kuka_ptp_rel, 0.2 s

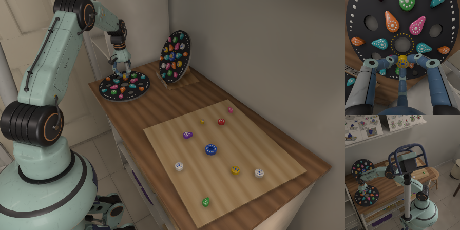R joints -47 46 72 -8 56 -44, 400 452 63, 0 -1 -100, -9 100 -1, 23, tips 0 -19 145, 18 10 145, -17 10 145. Torso joints 258. Base. Camera 66 -633 721, 37 66 -66, 85 -52 -5

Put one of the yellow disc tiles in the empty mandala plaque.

PTP_REL {A1 -3.26, A2 4.63, A3 -8.23, A4 -0.02, A5 3.96, A6 2.82}
GRIP(8.6)
